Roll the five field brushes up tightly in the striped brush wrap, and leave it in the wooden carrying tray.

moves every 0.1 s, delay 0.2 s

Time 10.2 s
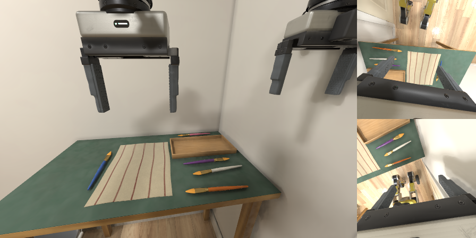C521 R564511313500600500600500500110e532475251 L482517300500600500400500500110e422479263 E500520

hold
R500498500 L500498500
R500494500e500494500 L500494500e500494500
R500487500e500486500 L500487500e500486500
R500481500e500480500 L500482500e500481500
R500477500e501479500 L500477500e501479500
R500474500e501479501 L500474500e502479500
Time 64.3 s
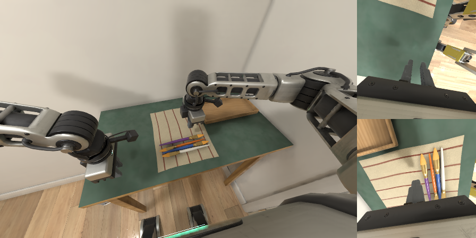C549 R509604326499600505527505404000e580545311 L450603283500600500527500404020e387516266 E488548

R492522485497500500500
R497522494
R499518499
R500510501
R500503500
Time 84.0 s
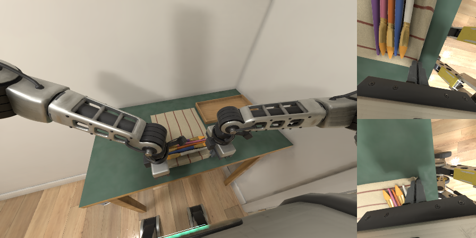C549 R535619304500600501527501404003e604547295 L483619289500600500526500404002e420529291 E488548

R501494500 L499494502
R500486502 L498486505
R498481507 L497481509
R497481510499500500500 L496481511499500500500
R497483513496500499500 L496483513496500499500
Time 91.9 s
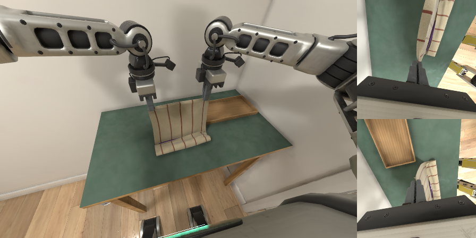C549 R527575339500600500526500404002e592528307 L475575325500600500526501404002e415508285 E488548

R511493459496500499500 L511493459495500499500
R512497457492500498500 L512497458493500498500
R512503457488500497500e510499492 L512504457489500497500e498501499
R512509457484500496500e508501494 L512509457485500496500e499507502
R511514460482500495500 L511514461483500495500
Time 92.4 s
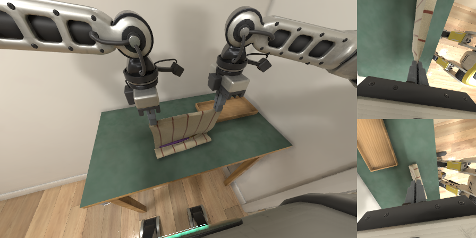C549 R533570317502600493526493404002e601527300 L481571302502600493526493404002e413505283 E488548

R509518464482500495500 L510517465482500495500
R508520468482500495500 L508520469482500495500
R508522472483500495500 L508523472483500495500
R508526474483500496500 L507526473483500495500
R507530474483500496500 L507530474483500496500
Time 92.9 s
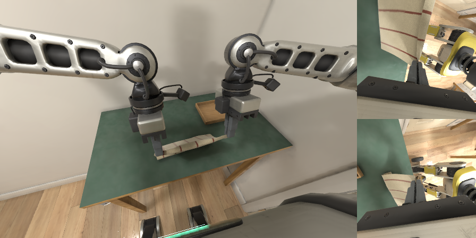C549 R538579297511592462524461411002e602532299 L487579283510592462524461411002e412516286 E488548

R506533476485500496500 L506533477485500496500
R505535480487500496500 L505535480487500496500
R504537487491500497500 L504537486491500497500
R503537493496500499500e496514501 L502538493496500499500e507522501
R501533499 L500534499e506516501
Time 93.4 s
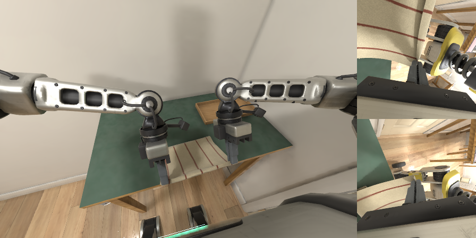C549 R542597284518577438520436426002e600543300 L490597270517577438520436426002e414536288 E488548

R499527502502500501500 L499527502502500500500
R499516502 L499515502
hold
L500500500
hold
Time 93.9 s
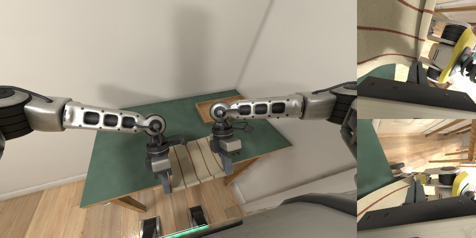C549 R542611284518576438521436426002e599547300 L490611270517576438520436426002e416541288 E488548

hold
R500500500500500500522 L500500500500500501522
hold
hold
hold
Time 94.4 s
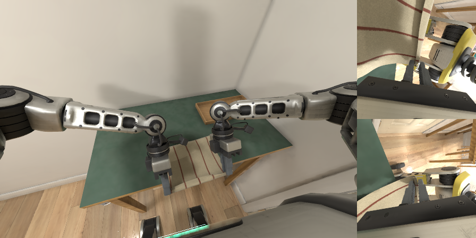C549 R542611284517577438521436426024e599547300 L490611270516577438520436426024e416541289 E488548

hold
hold
R499495505501500500500 L499495505501500500500
R496486515504500501500 L496485514504500501500
R494482523508500502500 L493482522508500502500
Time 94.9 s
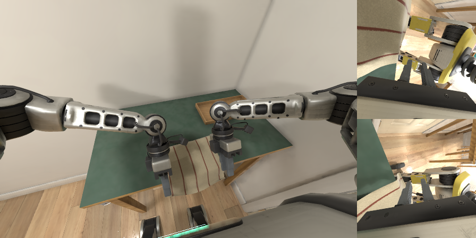C549 R542609286517577439521437425024e599546300 L490609271516578439520437425024e416540289 E488548

R495488526513500503500 L491489525513500503500
R496496526516500504500 L490496525516500504500
R496500526516500505500 L490499524516500504500
R496501525516500505500 L491501524516500504500
R497502525516500505500 L491502523516500505500
